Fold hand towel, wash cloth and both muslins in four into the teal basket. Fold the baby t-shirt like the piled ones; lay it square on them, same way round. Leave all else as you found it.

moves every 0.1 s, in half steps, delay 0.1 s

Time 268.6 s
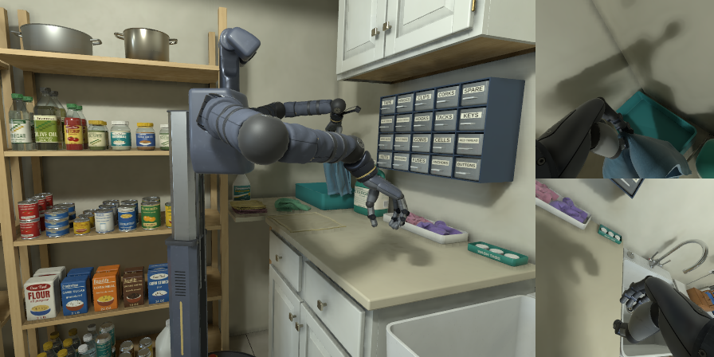C508 R581556451500600500600500496032t515524624i521570625m504570625r487570622l472572609e500501394 L595508658511599510506509401001t506466624i522454624m507447628r487450623l472451610e515467653

L513504543498478500500
L512508531498478500500
L510512517498484502500
L509520505499490506500
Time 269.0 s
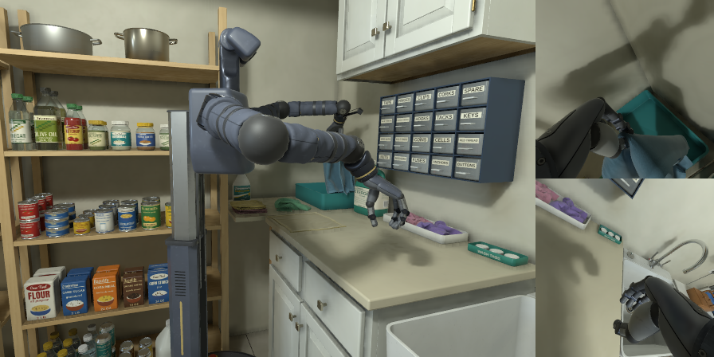C508 R581556451500600500600500496032t515524624i521570625m504570625r487570622l472572609e500501394 L598510667509599509522507403001t505466624i522454624m507447628r487451623l472451610e519466650

L508532497501494508500
L507544495501494508500
L507552491501496508500r501506497
L507550489499496506500
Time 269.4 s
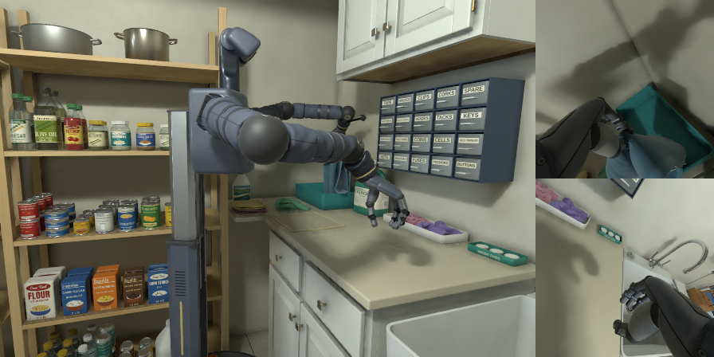C508 R581556451500600500600500496032t515524624i521570625m504570625r487570622l472572609e500501394 L600518666502600509527508404001t505466624i522454624m507447628r487451623l472451610e525467647

L505530491
L501508496500500502500
hold
hold
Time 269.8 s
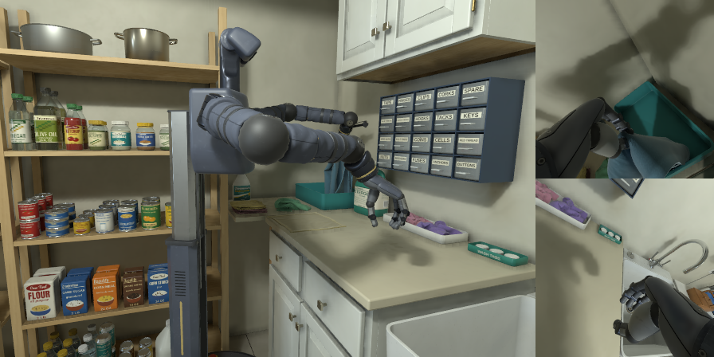C508 R581556451500600500600500496032t515524624i521570625m504570625r487570622l472572609e500501394 L601523665500600509527509404001t505466624i522454624m507447628r487452623l472451610e528469646

L498500500
hold
L498500502496500499500
L497498508492500497500
